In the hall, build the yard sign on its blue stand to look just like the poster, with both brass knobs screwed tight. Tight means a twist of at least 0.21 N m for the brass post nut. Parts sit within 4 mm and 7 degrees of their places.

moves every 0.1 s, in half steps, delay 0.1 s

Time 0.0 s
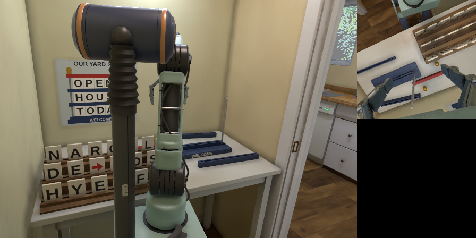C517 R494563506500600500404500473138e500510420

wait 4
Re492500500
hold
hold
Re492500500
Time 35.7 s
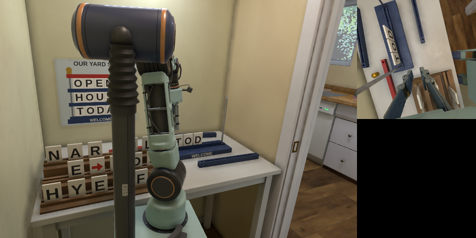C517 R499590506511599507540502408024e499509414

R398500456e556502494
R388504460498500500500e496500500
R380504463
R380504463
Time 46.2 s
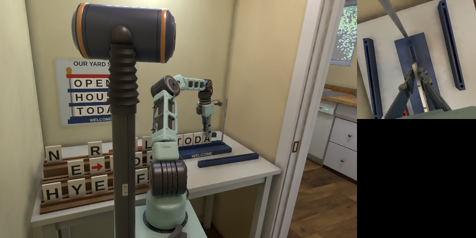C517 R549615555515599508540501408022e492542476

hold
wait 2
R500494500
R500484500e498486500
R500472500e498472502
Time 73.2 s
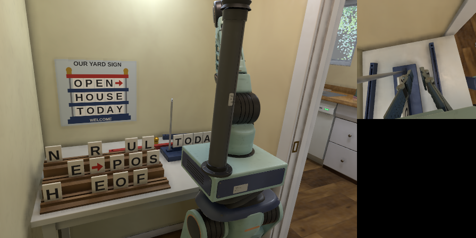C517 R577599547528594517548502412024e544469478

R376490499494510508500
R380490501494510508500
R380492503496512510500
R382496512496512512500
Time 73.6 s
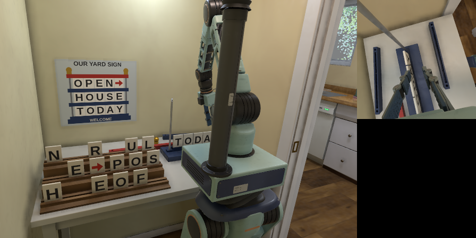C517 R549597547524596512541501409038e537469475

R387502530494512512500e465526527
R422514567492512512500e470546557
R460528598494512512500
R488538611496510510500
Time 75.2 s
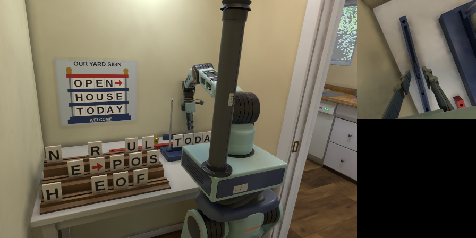C517 R528626603512599503527499404038e533528519

hold
hold
R502514500
R502526500
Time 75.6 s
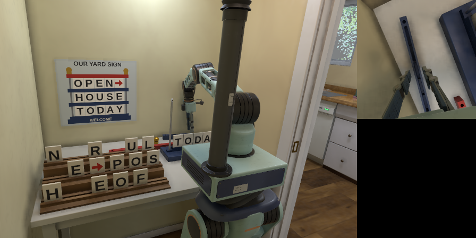C517 R528627603512599503527500404038e533528519

R502536500500502500500
R500536502
R500532500
R500524500
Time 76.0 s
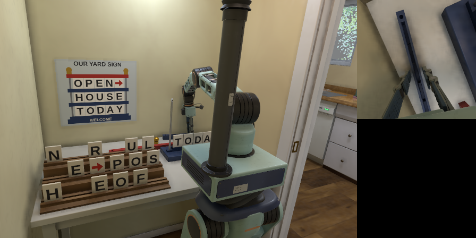C517 R529633603512599503526500403038e533533520

R500514500
hold
hold
R500500500500500500462
R500500500
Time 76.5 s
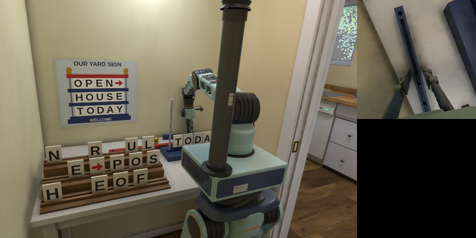C517 R529636603512599503526500403038e533535520

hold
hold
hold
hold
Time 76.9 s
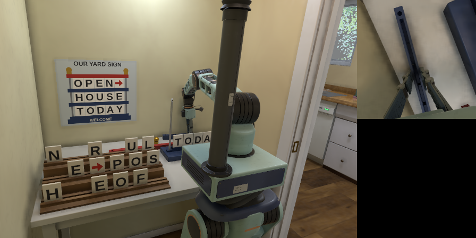C517 R529636603512599503526500403024e533535520

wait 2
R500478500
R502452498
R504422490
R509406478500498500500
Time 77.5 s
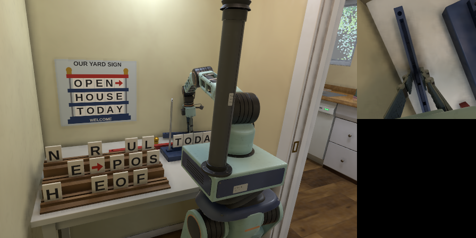C517 R529631603512599503526500403024e533531519

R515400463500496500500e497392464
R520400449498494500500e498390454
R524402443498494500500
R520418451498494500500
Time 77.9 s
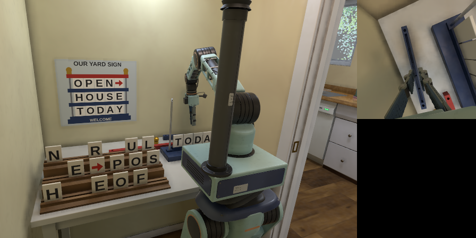C517 R532607594511599505530501404004e534501508

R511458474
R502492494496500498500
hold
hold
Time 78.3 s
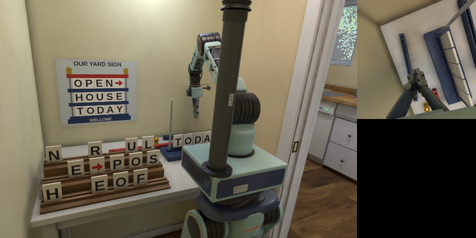C517 R535599589511599505531501405000e534496505

R500502500500500500500
R496518508500502500500
R493540516500504500500
R487568527500506500500
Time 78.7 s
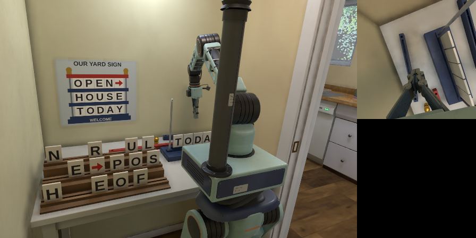C517 R534602590511599504530500405000e534500508

R483586533500506500538
R485584533500506500500
R487568529
R491552522502502500500
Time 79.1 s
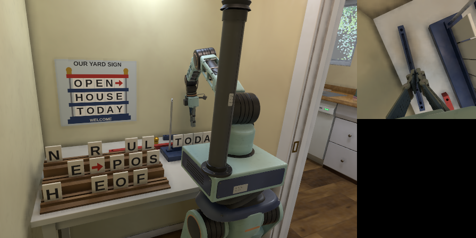C517 R531619597512599502526499403014e532517516

R493538516
R496520510
hold
hold
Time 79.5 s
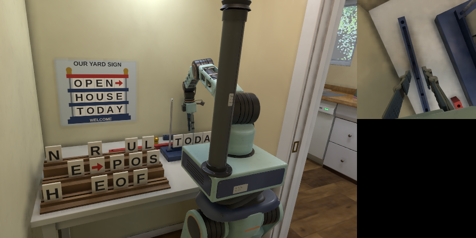C517 R529626600512599503526500403038e532523517

R500500500
hold
hold
hold
R500520502
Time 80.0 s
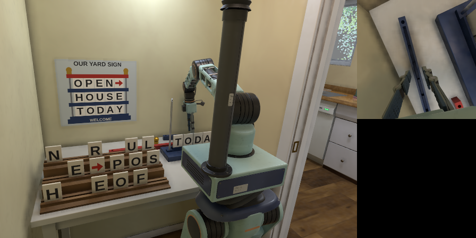C517 R529626600512599503526500403038e532523517

R500542502
R500550502
R498540502
R500522502
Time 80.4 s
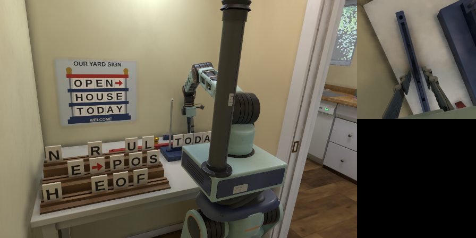C517 R529633600512599503526500403038e532528519

R500506502
hold
R500500498500500500462
hold
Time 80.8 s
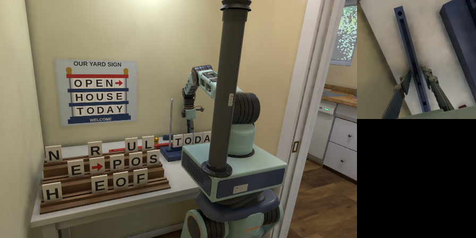C517 R529636601512599503526500403038e532531519

R500500500
hold
hold
hold
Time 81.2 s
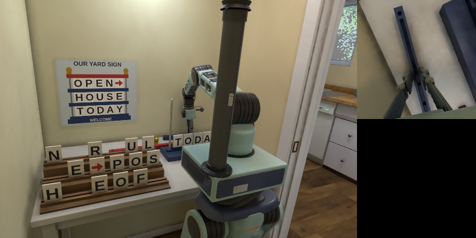C517 R529636601512599503526500403024e532531519

R500478500
R500452500
R504422492500498502500
R509404478
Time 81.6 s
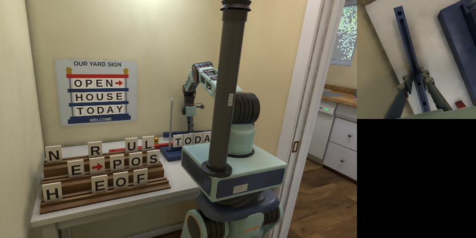C517 R530627600511599503526500403024e533523517

R517396461500496500500
R520398449498494498500e500396452
R522400443498494498500e502400446
R524400443498494500500e510408444
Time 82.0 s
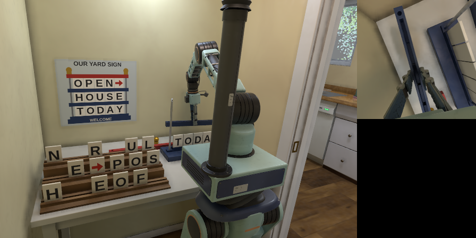C517 R533607592511599505529501404024e533505510

R524400443498492500500
R524400445498494500500
R524400445498494498500
R524400443496494498500
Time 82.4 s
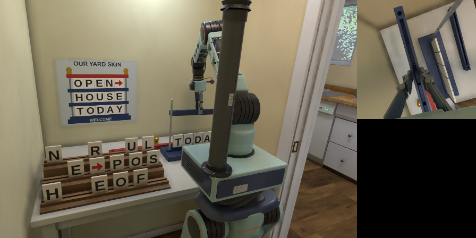C517 R538585579511599506534502406024e537485496

R522410449496494500500
R520422457498494500500
R517432465498496500500
R513440469
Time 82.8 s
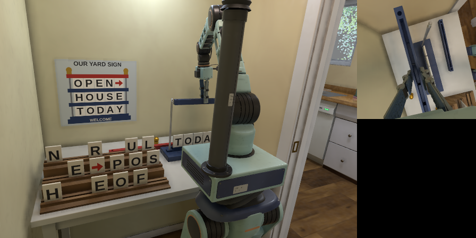C517 R543565568510599505539501408024e543470480

R511446474
R511446474
R509454478
R507464484
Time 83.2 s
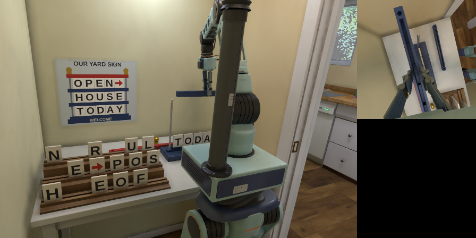C517 R546555563510599505539501408024e544467474

R504480492
hold
hold
hold
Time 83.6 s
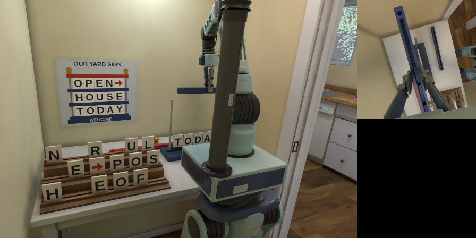C517 R546551561510599505539500408024e545465472

hold
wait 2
R487500484
R473502471
R465500461500498498500
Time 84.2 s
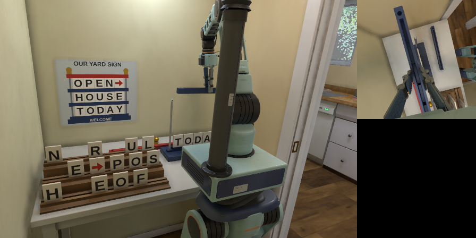C517 R545551560510599504539500408024e545465471

R465500461
R467504463
R473508471
R485512485
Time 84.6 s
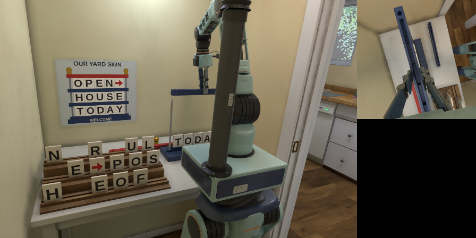C517 R538552551511599505540500408024e545462464

R494518494
R498522498
R500522498
R500520500
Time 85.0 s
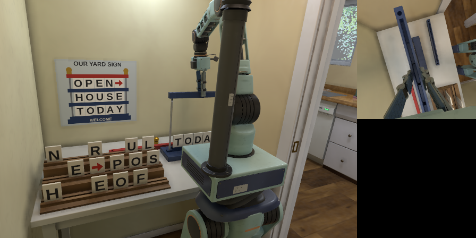C517 R536556549511599504540499408024e544462463

R500518500
R500512500
hold
hold
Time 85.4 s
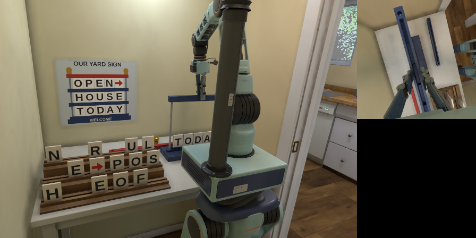C517 R536560549511599504540500408024e544463465

hold
R500522500
R500546500
R500564500502500500500
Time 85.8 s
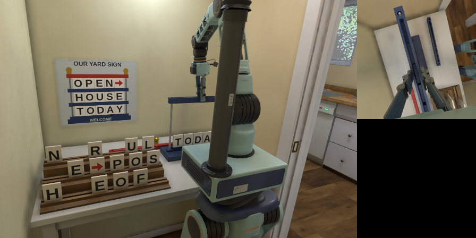C517 R536563549511599504540500408024e544463465

R500572500
R500572498
R500574498e483516529
R500576500e481518531
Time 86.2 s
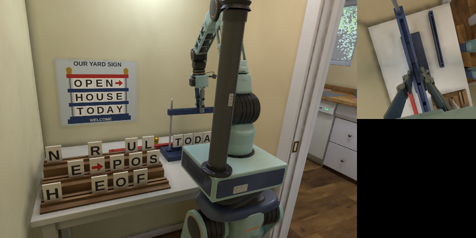C517 R536579549511599505540500408024e542465470

R500574500e485520533
R502572498e487522535
R500570498e487522535
R500560500e491520530
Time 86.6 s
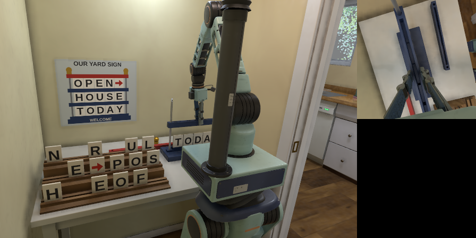C517 R536596549511599505540500408024e538470478

R500546500e493518524
R500524500e496510512
Re500502502
hold
